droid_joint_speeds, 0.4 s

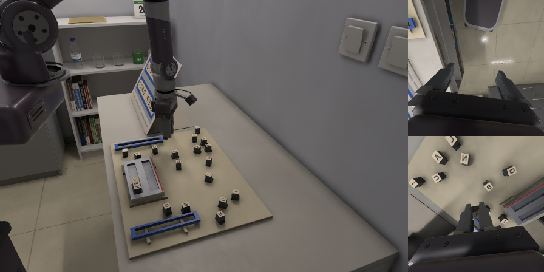R joints 51 47 28 100 0 4 -127, 272 -453 905, 0 0 -100, -97 25 -1, 17. L joints -35 25 30 102 0 23 35, 350 -16 1031, 0 0 -100, 0 100 0, 94. Torso joints 858. Base. Camera -559 -495 1381, 86 -8 -51, -9 -100 2

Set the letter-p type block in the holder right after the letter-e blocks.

[0.29, -0.16, 0.22, 0.54, 0.09, -0.60, 0.37, 0.87, 0.00, -0.03, 0.08, -0.06, 0.00, 0.01, 0.00, 0.00, 0.005, 0.000, 0.000, 0.000]
